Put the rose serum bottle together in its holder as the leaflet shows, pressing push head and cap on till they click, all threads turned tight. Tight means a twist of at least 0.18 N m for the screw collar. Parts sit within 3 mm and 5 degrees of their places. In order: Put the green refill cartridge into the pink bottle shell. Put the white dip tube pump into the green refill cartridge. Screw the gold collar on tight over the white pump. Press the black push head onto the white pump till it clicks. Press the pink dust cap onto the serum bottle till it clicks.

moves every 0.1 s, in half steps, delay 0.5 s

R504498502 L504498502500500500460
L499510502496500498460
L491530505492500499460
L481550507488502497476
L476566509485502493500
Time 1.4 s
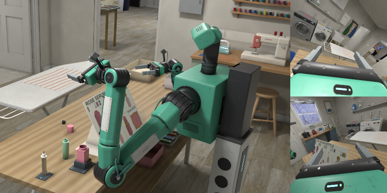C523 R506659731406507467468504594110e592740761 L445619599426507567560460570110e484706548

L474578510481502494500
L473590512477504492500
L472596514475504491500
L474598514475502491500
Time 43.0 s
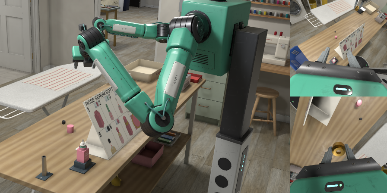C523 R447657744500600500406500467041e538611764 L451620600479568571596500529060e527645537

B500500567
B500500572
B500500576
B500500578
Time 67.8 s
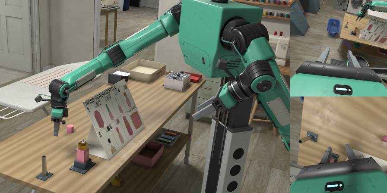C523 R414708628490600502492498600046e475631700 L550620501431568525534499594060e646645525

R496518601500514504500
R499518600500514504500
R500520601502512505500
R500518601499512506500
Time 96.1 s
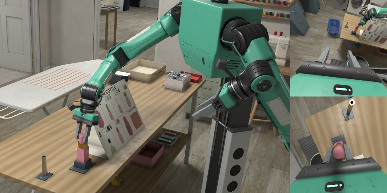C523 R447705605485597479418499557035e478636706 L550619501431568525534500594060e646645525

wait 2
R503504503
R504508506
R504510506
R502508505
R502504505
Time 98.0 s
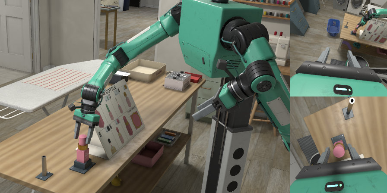C523 R448704606485597479417499556060e478635707 L550620501431568525534499594060e646645525

R504464506
R502482505
hold
hold
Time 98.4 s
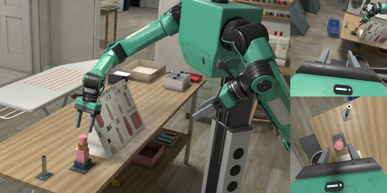C523 R449690608485597479418499557060e475631711 L550620501431568525534499594060e646645525

hold
hold
hold
hold
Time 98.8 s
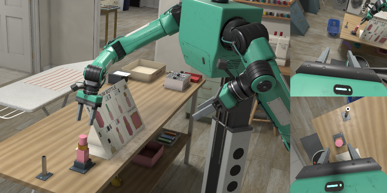C523 R449685609485597479418499557060e474629712 L550620501431568525534499594060e646645525

hold
hold
hold
hold
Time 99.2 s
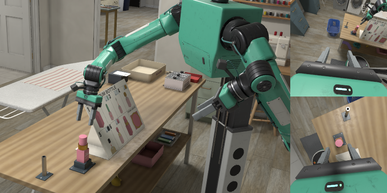C523 R449685609485597479418499557060e474629712 L550620501431568525534499594060e646645525

hold
hold
hold
hold
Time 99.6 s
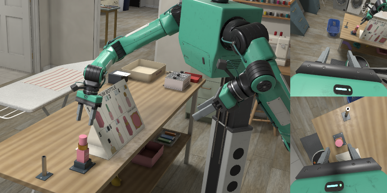C523 R449685609485597479418499557060e474629712 L550620501431568525534499594060e646645525

done
